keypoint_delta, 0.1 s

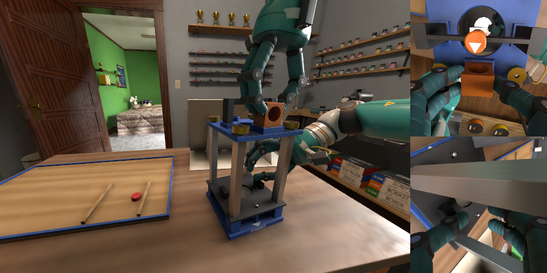R 128 186 307, -81 58 4, -58 -81 3, 22, tips 0 -20 146, 12 19 146, -12 19 146. L 111 18 240, -5 100 -5, 95 6 31, 30, tips 0 22 144, 12 -24 146, -12 -24 147. Base. Head 19 17. Camera 284, 0 30 96, 100 0 0

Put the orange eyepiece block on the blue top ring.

R500501500502503500496496500t500498500i500500500m500500500 L500502500487498496513500504t500497499i500502500m500502500 B500500500
